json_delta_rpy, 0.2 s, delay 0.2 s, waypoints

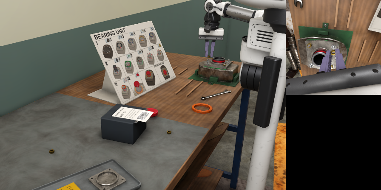R 700 -316 974, 0 1 -100, 75 66 0, 12. Base. Camera -245 845 1360, 72 -58 -38, -63 -78 0

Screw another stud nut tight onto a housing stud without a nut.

{"arm": {"position": {"x": 0.6, "y": 0.8, "z": -1.0}, "rotation": {"roll": 0.1, "pitch": 0.0, "yaw": -0.4}, "grip": 0.08}, "base": {"forward": -0.1, "left": -0.2, "turn_left": 0.0}}
